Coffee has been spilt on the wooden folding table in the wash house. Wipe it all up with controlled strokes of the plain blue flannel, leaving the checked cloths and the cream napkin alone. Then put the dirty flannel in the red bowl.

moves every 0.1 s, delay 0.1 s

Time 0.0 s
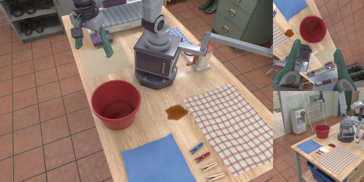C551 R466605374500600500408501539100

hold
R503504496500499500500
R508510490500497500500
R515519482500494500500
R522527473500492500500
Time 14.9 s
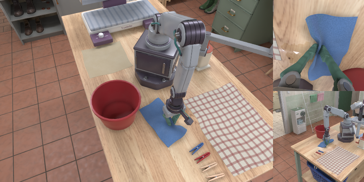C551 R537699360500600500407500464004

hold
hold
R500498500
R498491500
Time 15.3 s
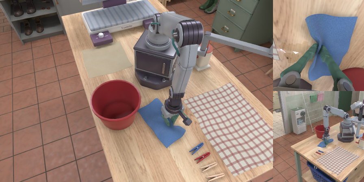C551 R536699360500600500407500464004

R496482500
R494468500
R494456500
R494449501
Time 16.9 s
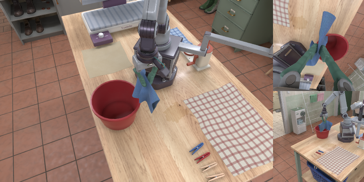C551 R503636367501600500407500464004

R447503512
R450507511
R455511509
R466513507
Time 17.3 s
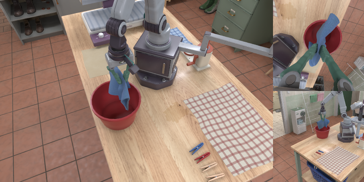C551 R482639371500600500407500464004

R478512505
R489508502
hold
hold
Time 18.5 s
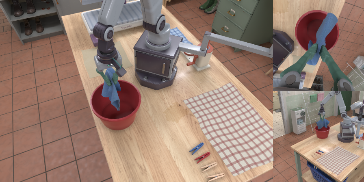C551 R476644372499600500407499464004

R501531501
R501538501
R501541501
R500542500499500499500
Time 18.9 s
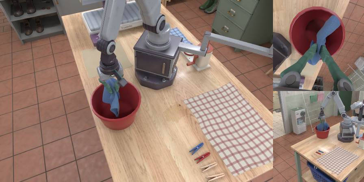C551 R476658373499600500407500464004

R500542499
R500542500
R501541501
R500540500
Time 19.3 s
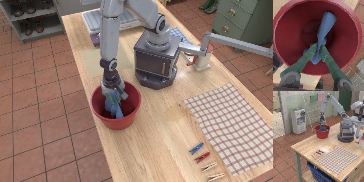C551 R476676373501600500407500464004

R500532500
R500522500
R500511500
hold
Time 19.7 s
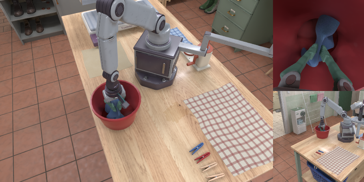C551 R476689373500600500407500464004

hold
hold
R500500500
R500500500500500500536
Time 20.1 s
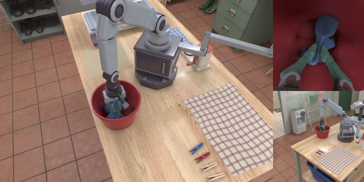C551 R476689373500600500407500464004

R500499500
R500499500500500500540
R500498500500500500540
R500496500500500500523
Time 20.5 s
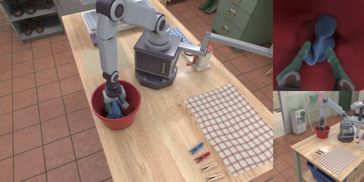C551 R476689373500600500407500464058

R500493500
R500486500
R500476500
R500466500
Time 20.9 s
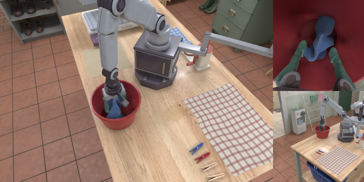C551 R476684373500600500407500464071

R499457500
R499452500500500500530
R500449500
R500451500
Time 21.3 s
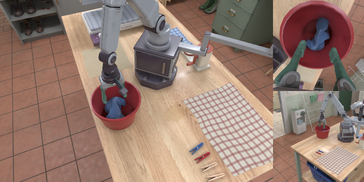C551 R476664373500600499407500464078

R500456500501500500500
R500463500
R500475500
R500486500
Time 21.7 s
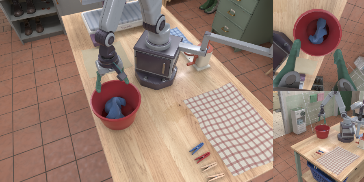C551 R476646373500600500407500464100

R500494500
hold
hold
hold
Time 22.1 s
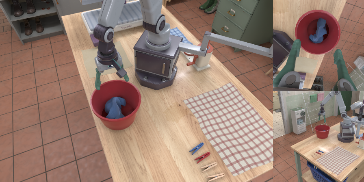C551 R476644373500600500407500464100

hold
hold
hold
hold
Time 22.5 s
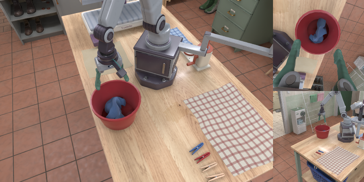C551 R476644373500600500407500464100

hold
hold
hold
hold
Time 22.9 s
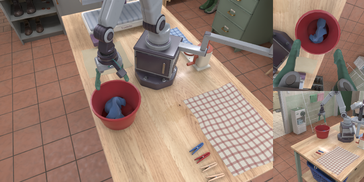C551 R476644373500600500407500464100

hold
hold
hold
hold
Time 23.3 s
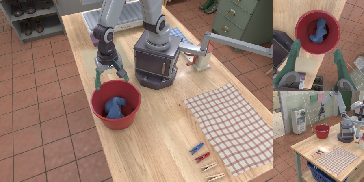C551 R476644373500600500407500464100

done
